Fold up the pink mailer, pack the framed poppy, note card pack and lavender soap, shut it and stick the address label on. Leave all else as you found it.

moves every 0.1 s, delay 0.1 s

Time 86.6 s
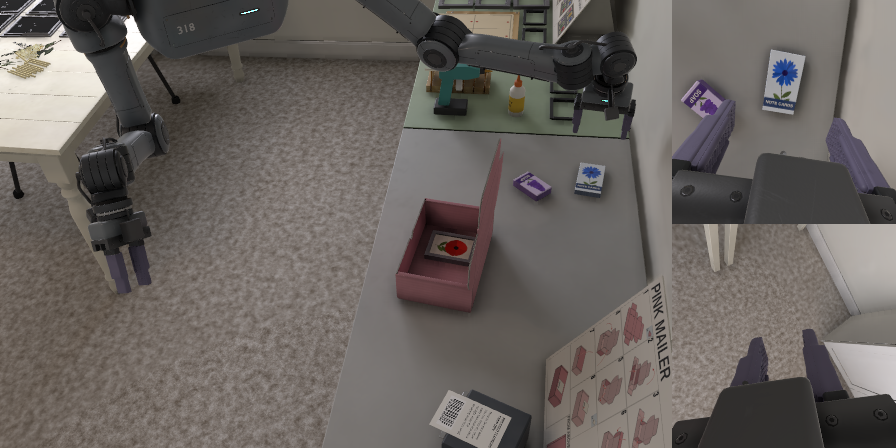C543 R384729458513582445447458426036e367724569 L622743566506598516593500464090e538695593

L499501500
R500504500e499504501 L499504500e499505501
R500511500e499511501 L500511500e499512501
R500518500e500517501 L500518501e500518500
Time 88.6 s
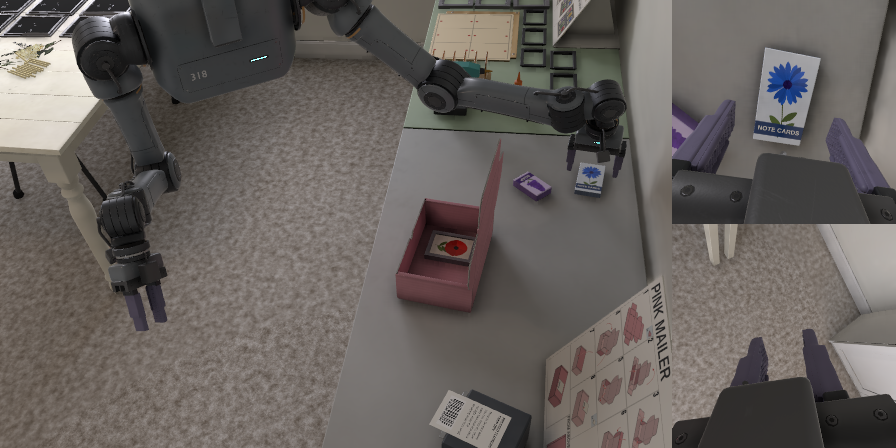C543 R384756458513582445447458426036e367751569 L622770566506598516593500464090e538723593

L503511506491500503500
L503517508490500504500
L503522508490500504500
L502519504494500502500
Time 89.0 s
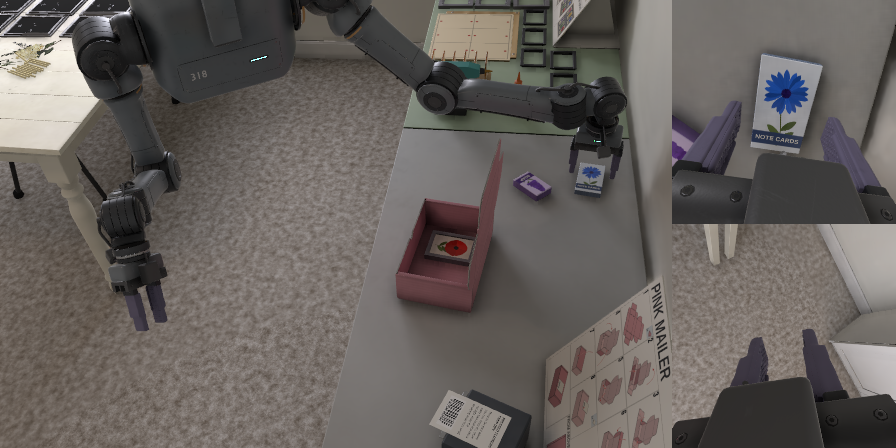C543 R384757458513582445447459426036e367751570 L623775568502600505593500464078e537723592

L500513501
L500506500500500500500
hold
hold
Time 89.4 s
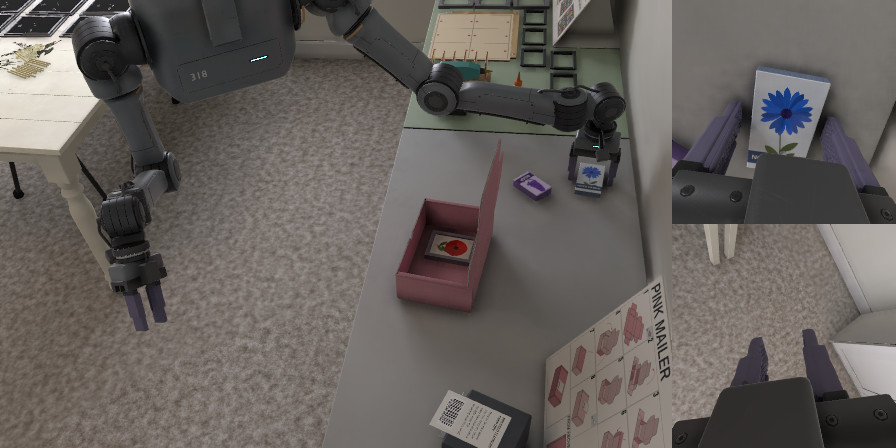C543 R384757458513582445447458426036e367751570 L623781569500600500593500464078e537723591

hold
L500500500500500500468
hold
L500500500
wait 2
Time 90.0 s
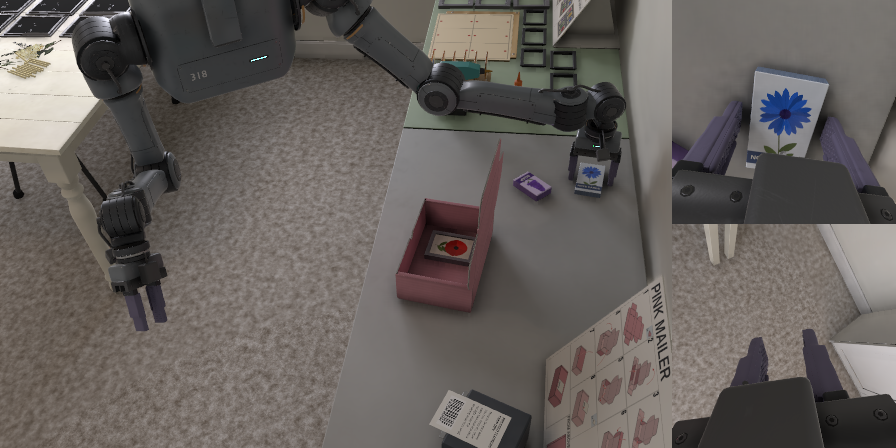C543 R384757458513582445447458426036e367751570 L623781569500600500593500464078e537723591

hold
hold
hold
L500499500
L498492500
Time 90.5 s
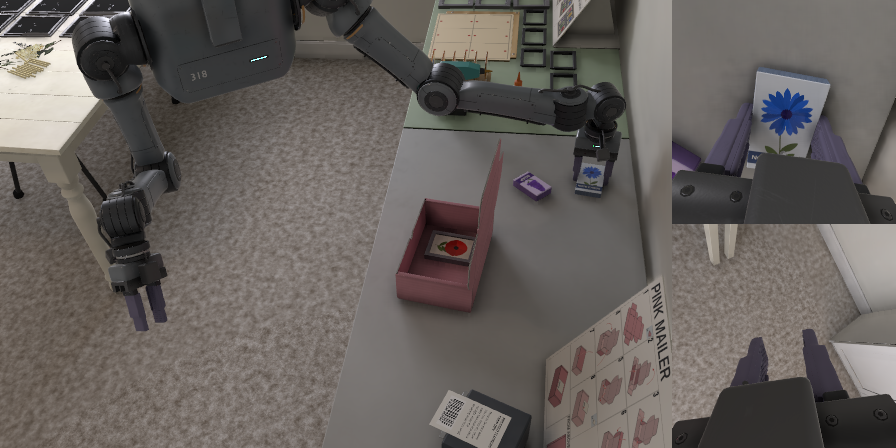C543 R384757458513582445447458426036e367751570 L623781569500600500593500464057e537723591

L495483500502500499500
L483472500506500498500
L470466500509500497500
L466471499510500496500
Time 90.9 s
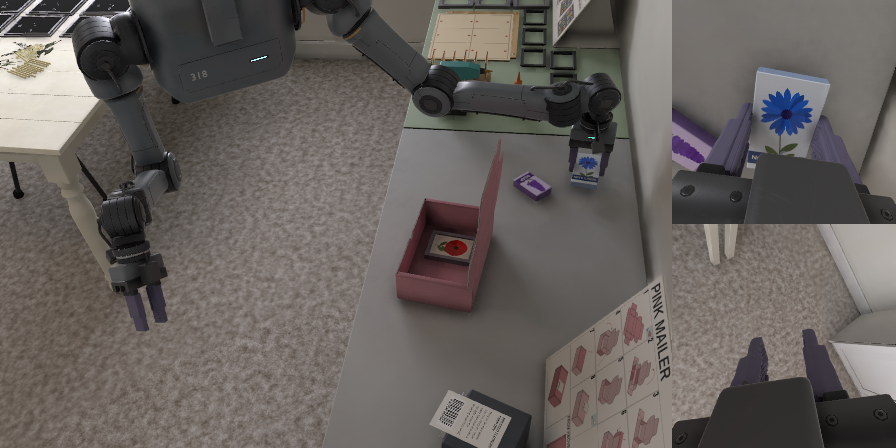C543 R384757458513582445447459426036e367751570 L618771569503600506593499464057e535726594

L472481499508500497500
L485490499505500499500
L495497499
hold
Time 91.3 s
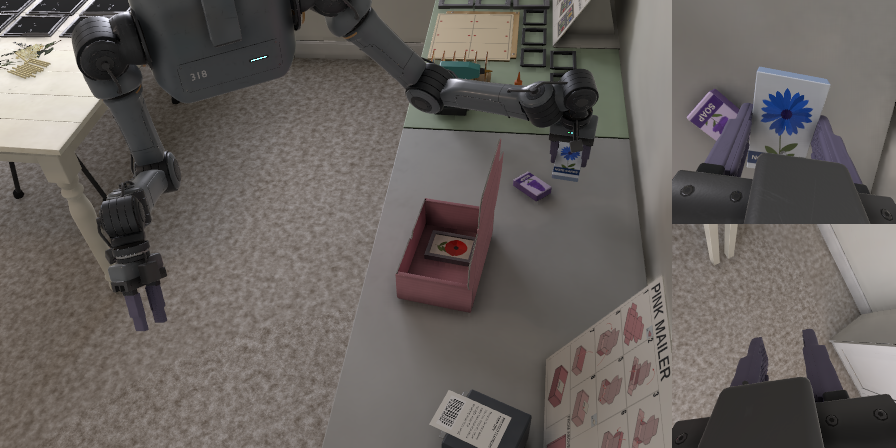C543 R384757458513582445447459426036e367751570 L608764568507598516593499464057e532731605

hold
L500499501
R500496500e500497501 L501495500e500496500
R500489500e500490501 L501489500e500489500
R500482500e501482501 L501482500e500482500
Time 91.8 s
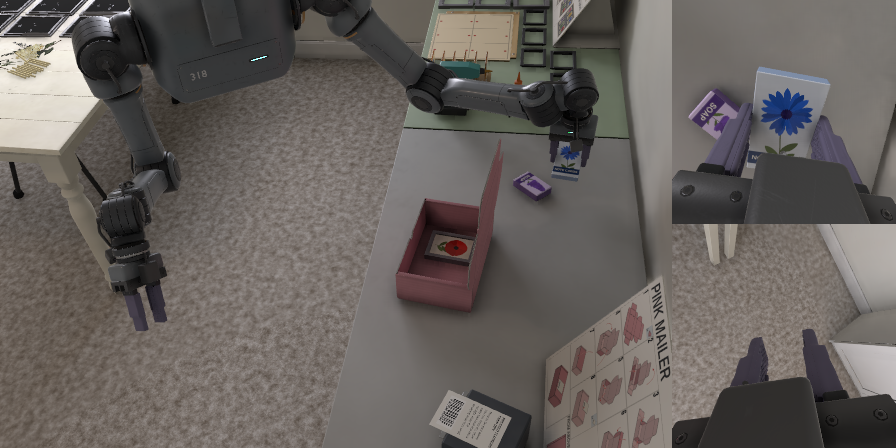C543 R384756458513582445447458426036e367751569 L608763568507598516593500464057e532730605

R500477500e501479500 L500477500e501478501
R500474500e501479498 L500474500e502478501
R501476500e501480498 L500476500e501479501
R500479500e500480500 L500479500e500480500
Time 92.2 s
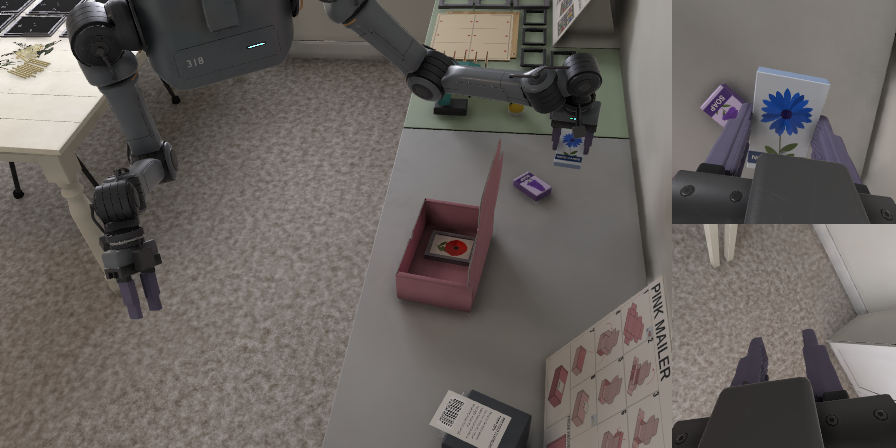C543 R384746458513582445447458426036e367742569 L608753568507598516593500464057e533721605

R500480500e500480501 L500480500e500480500
R500480500e500480501 L500480500e500480500
R500480500e500480501 L500480500e500480500
R500481500e500480501 L500481500e500480500
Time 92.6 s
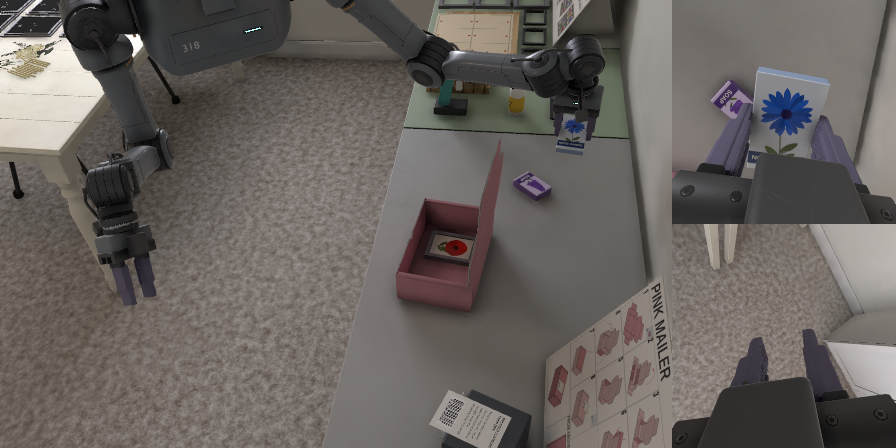C543 R384737458513582445447458426036e367733569 L608744568507598516593500464057e533712605

R500483500e499480502 L500483500e499481499
R500489500e498482504 L500488500e498483499
R500496500e499491503
Re500499501
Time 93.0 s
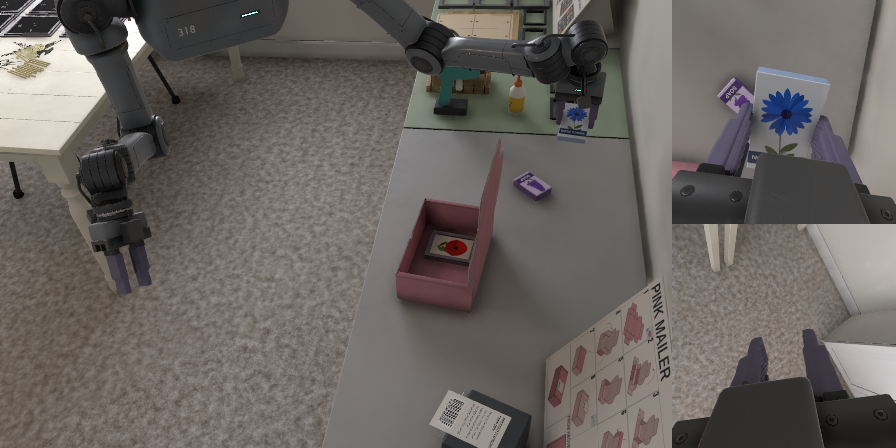C543 R384729458513582445447458426036e367724570 L608737568507598516593500464057e532704605

hold
hold
hold
L490502500499505500500
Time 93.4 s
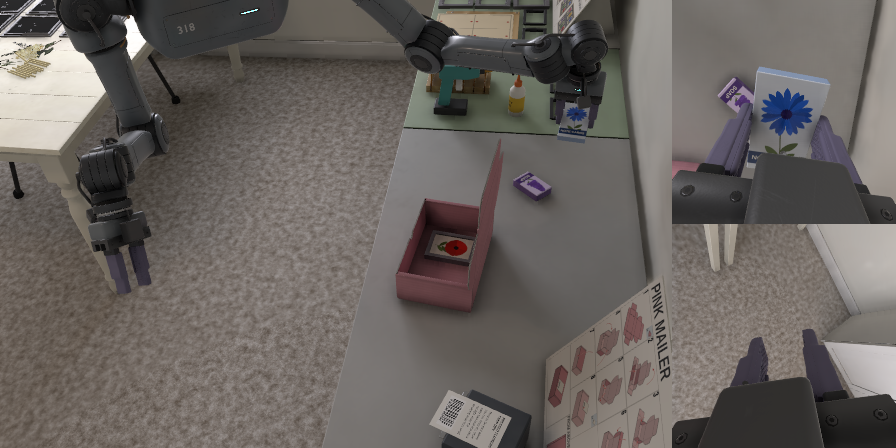C543 R384729458513582445447458426036e367724570 L608737568507598516593500464057e532703605

L477505499499512500500
L459511498499520500500
L447514497498526499500
L440516498498530499500
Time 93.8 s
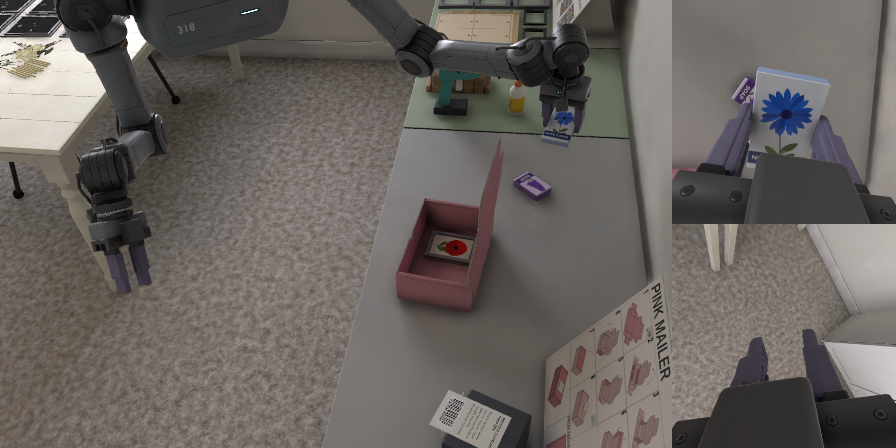C543 R384729458513582445447459426036e367724570 L598739567510599513585499447057e525709610

L437516498498532500500
L436516497498533500500
L437516496498533499500
L440515491498530499500
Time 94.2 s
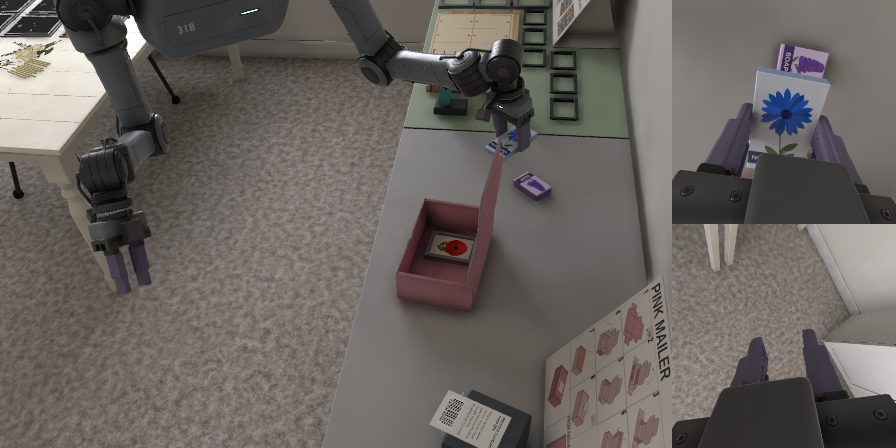C543 R384729458513582445447459426036e367724570 L571746565516599503550495414057e502720621

L446513483499527500500
L457509468500523500500
L467505454501519500500
L474501443501515500500
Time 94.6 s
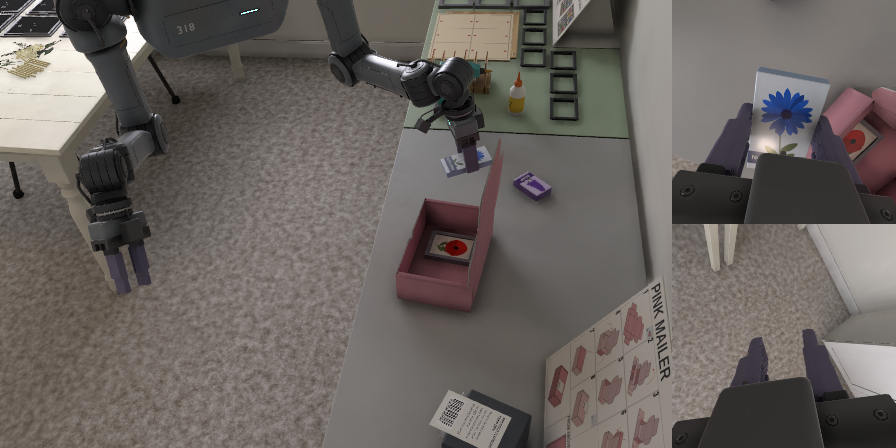C543 R384729459513582445447459426036e367724570 L547752556517598495510493401057e487722627

L477500438501513500500
L478500437502512499500
L479501436502512499500
L480501437501512500500
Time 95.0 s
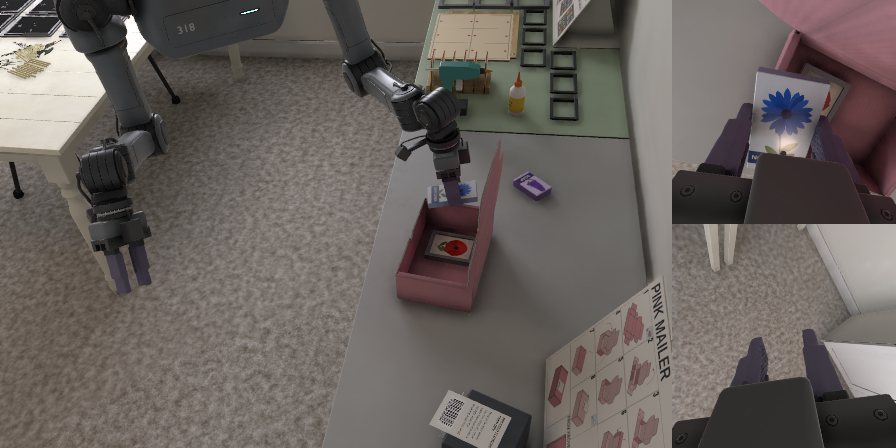C543 R384729458513582445447458426036e367724570 L537753529517598495488497401057e496722612

L479502439501512500500
L483511449502510502500
L489522461503507505500
L496536477503504508500
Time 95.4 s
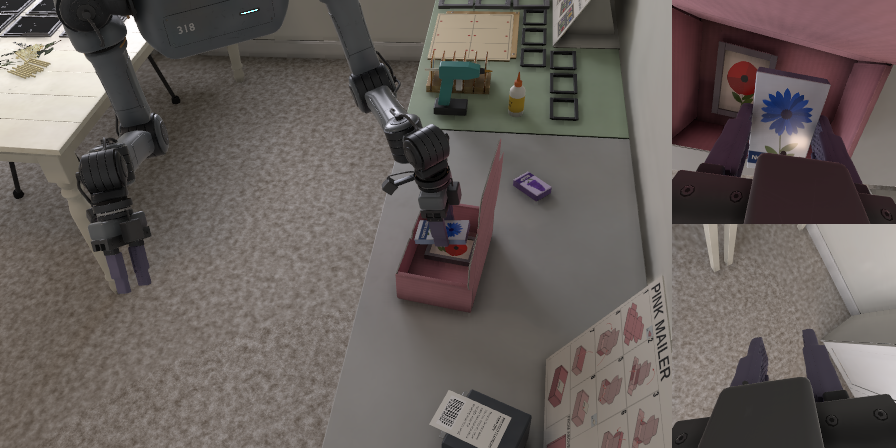C543 R384729458513582444447458426036e367724570 L529755503515599495471500404057e497719591

L500545490503502509500
L501544498503500508500
L502535500502499505500
L502523500
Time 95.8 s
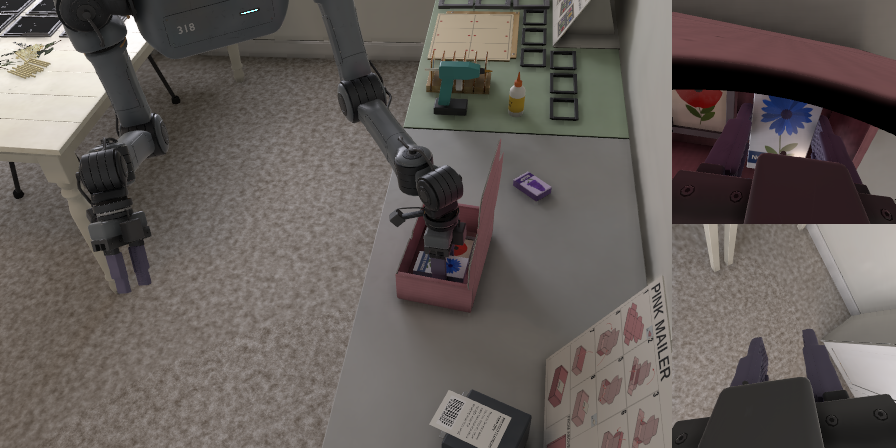C543 R384729458513582445447458426036e367724570 L528773496502600499467500406057e491717580

L501512500500500501500
L500505501
hold
hold
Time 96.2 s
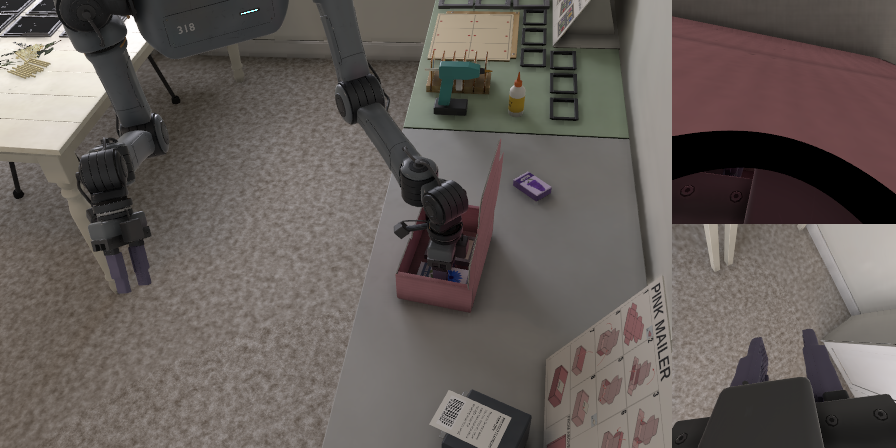C543 R384729458513582445447458426036e367724570 L528780496500600500467500406057e490716578

hold
L501500500500499500511
hold
L500500500500500500500
hold
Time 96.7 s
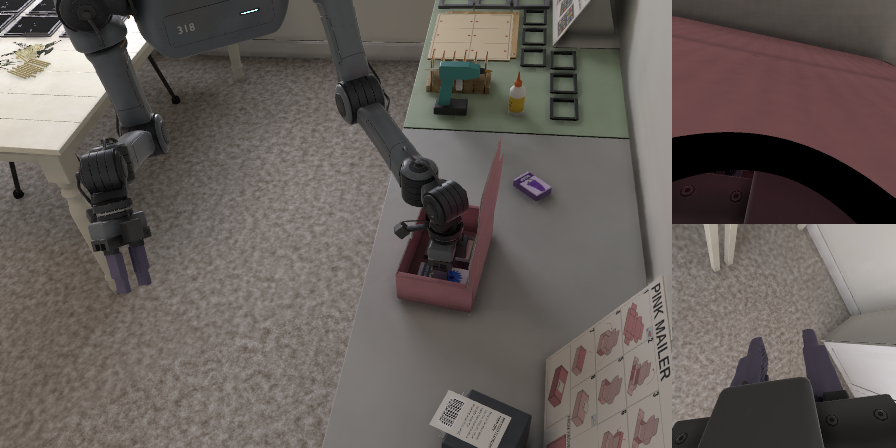C543 R384729458513582445447458426036e367724570 L529780497500600500467500405057e490716578

hold
hold
L500496500
L500490500
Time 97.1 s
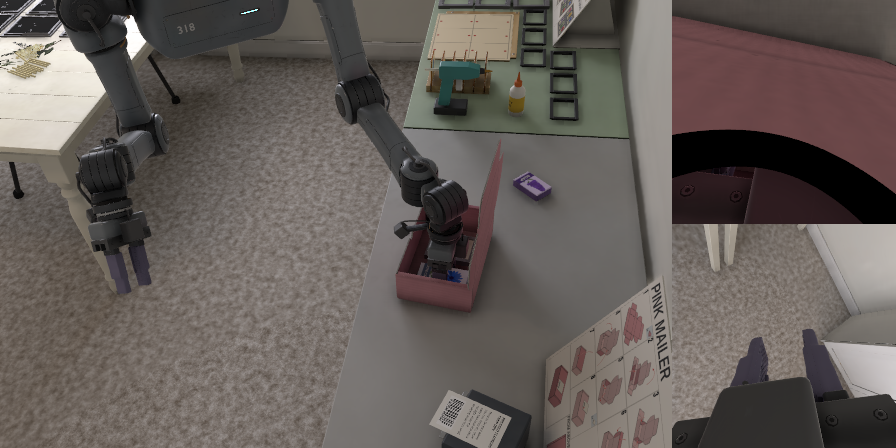C543 R384729458513582445447458426036e367724570 L528780497500600500467500406068e490716578

L500478500499500498500
L499462500498500495500
L501454505497500492500
L503454513496501489500
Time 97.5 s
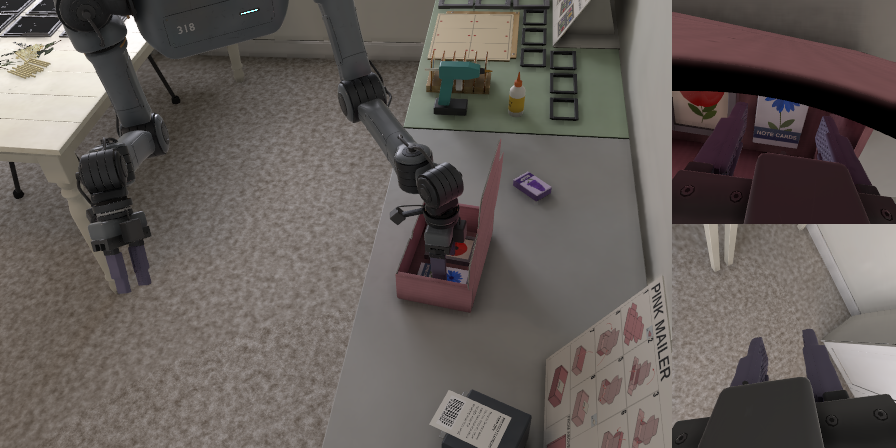C543 R384729458513582445447459426036e367724570 L528767497505600497467499406068e492717581

L507464528497502489500
L513480545498503492500
L519493557499504494500
L522499563500505495500
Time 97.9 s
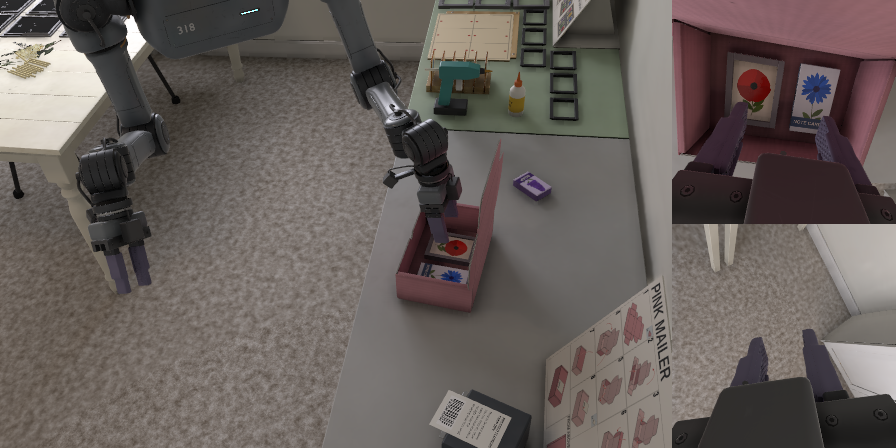C543 R384729458513582445447459426036e367724570 L532753512520598493464500407068e498720597

L524502564500505495500
L524502563500505495500
L523502563500505495500
L523502563500505495500
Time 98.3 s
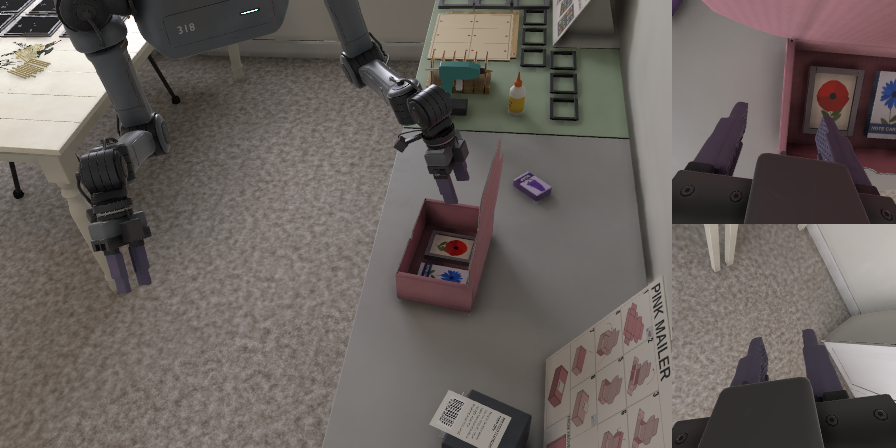C543 R384729458513582445447459426036e367724570 L542754544527596490455503411068e489721629

L528504556499506496500
L536507544499509497500
L544513528499513498500
L552519513499516499500
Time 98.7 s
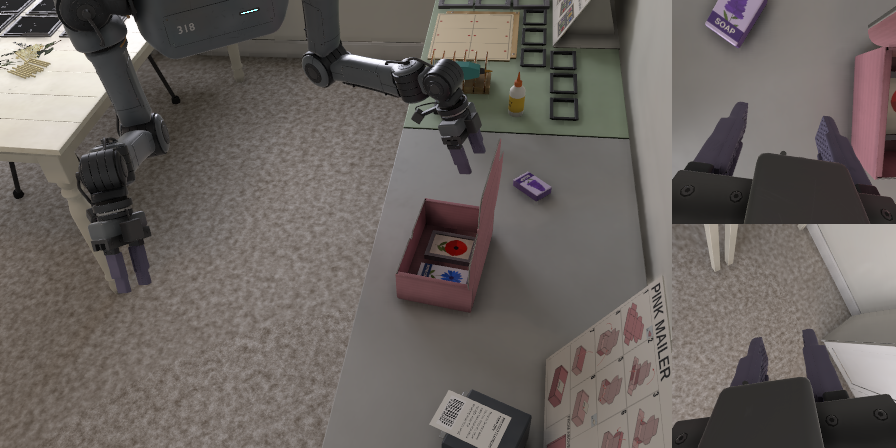C543 R384729459513582445447459426036e367724570 L554756564530594486445504416068e470722629

L556523503499518501500
L558523499498519501500
L551519497498518501500
L537513497498513501500
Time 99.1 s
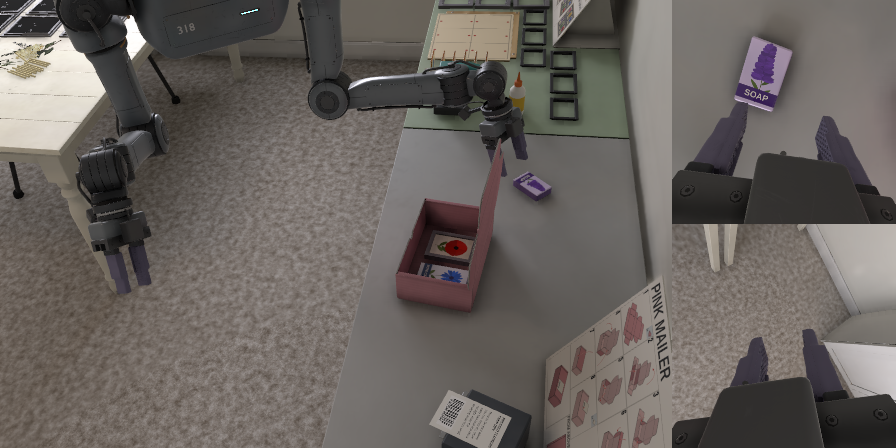C543 R384729458513582445447458426036e367724570 L578766567523594475425501434068e473723595

L523508498499507501500
L509504498500503500500
hold
hold
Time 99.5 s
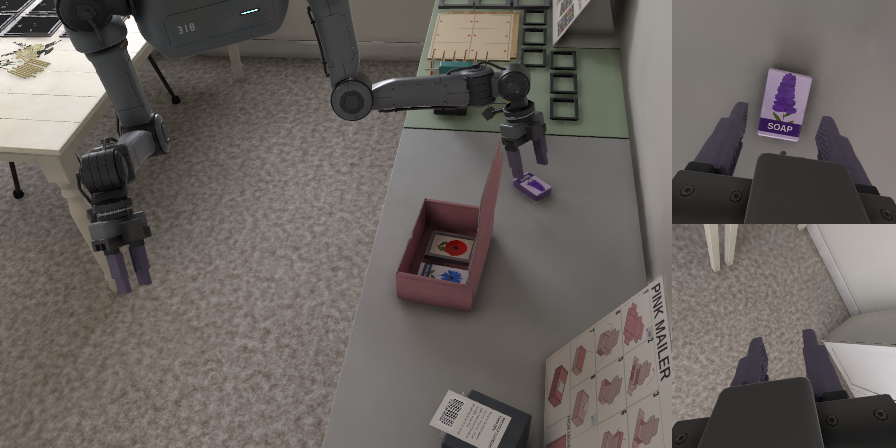C543 R384729458513582445447459426036e367724570 L587769567519594472418500442068e486721589

hold
hold
L502505496500500500503
L504511494
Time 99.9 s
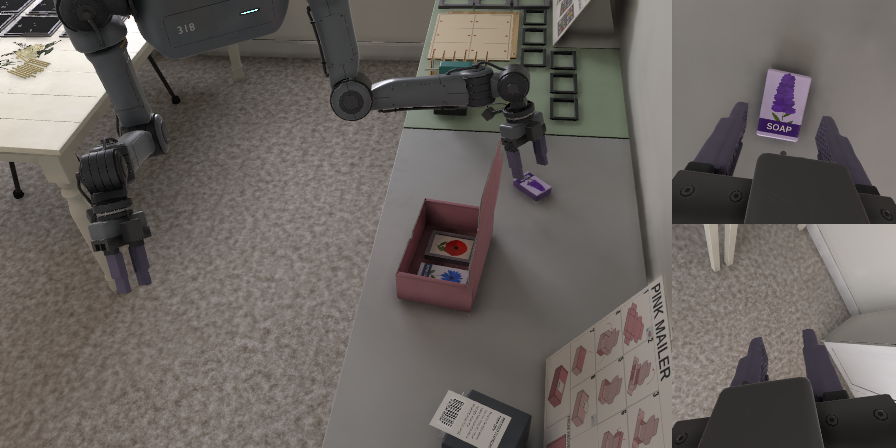C543 R384729458513582445447459426036e367724570 L587769567520594472418500442068e486721589

L505517493
L504521494
L502518496
L501512499
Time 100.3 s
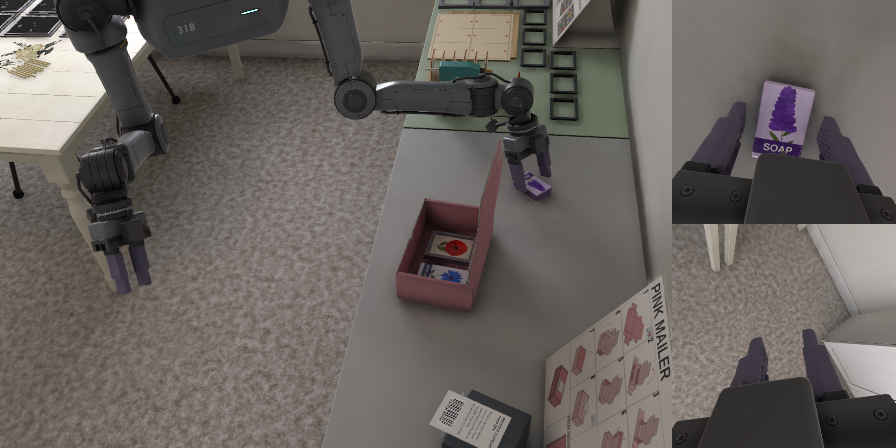C543 R384729458513582445447459426036e367724570 L589777564519594472418500442071e488721590

L500506500
hold
hold
hold
L500500500500500500467
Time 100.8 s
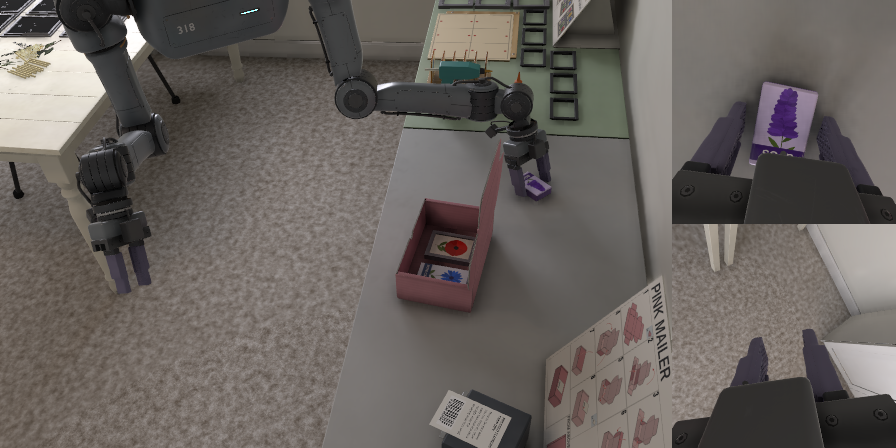C543 R384729458513582445447458426036e367724570 L589780564520594472418500442071e489721591

hold
hold
hold
hold
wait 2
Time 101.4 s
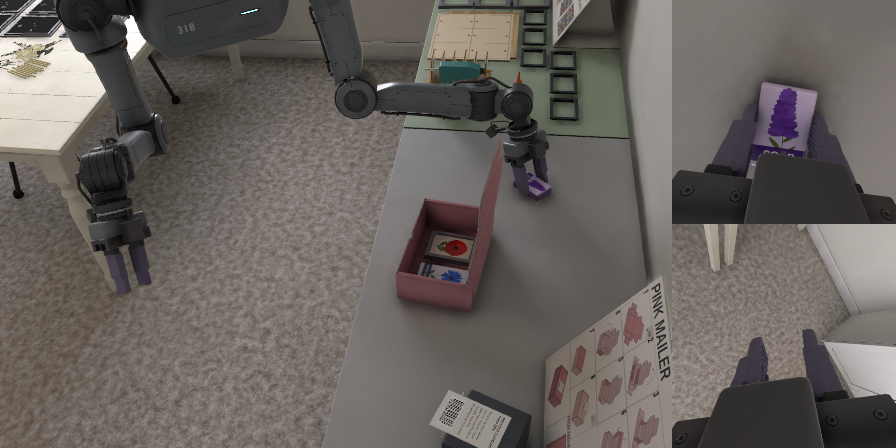C543 R384729458513582445447458426036e367724570 L589780564520594472418500442050e488721591

hold
L500499500
L500493500
L498485500
L492473500
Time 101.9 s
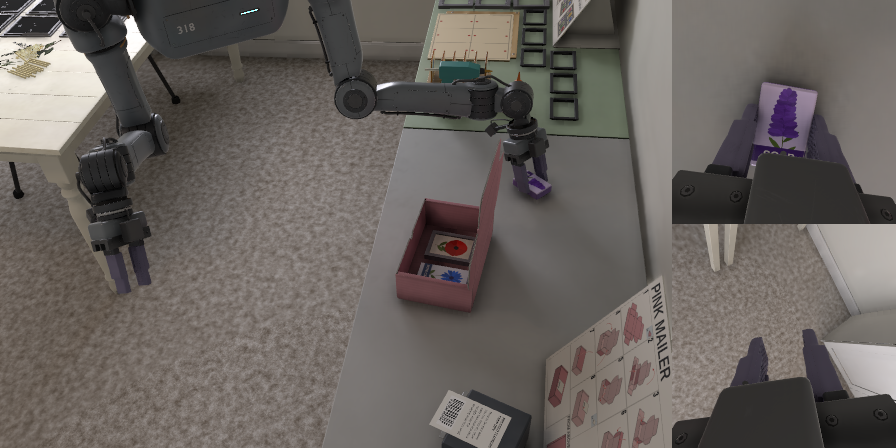C543 R384729458513582445447458426036e367724570 L589777564520594472418500442049e488721590

L485465501
L482469501
L485478501
L492489501
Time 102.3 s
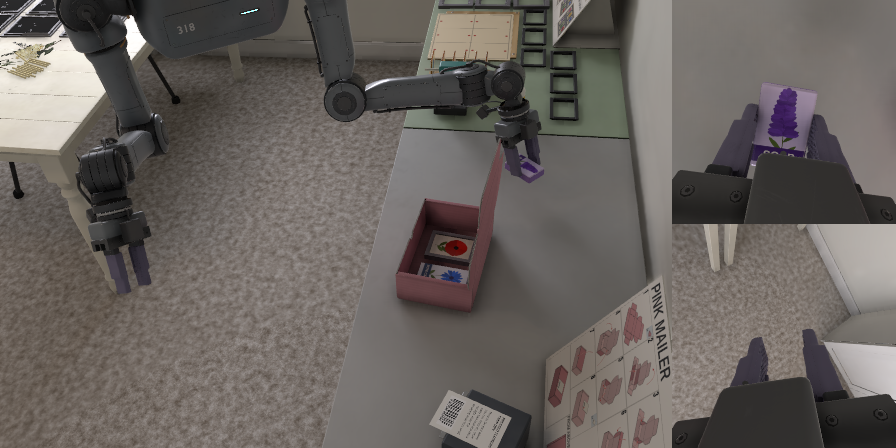C543 R384729458513582445447458426036e367724570 L582764564520594472418500442049e482721589

L497497501
hold
hold
L491497500500496500500
